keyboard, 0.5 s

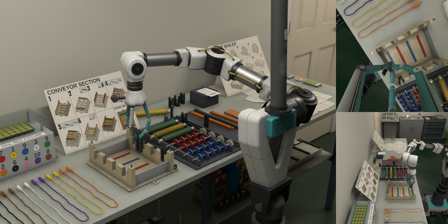R -119 850 1739, 0 100 0, 28 0 96, 6, tips 0 -12 199, 3 2 197, -10 6 199. Base. Camera 1033, 0 39 92, 100 -1 0

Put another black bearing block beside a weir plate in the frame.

> a35 f35 s27 e1 x6
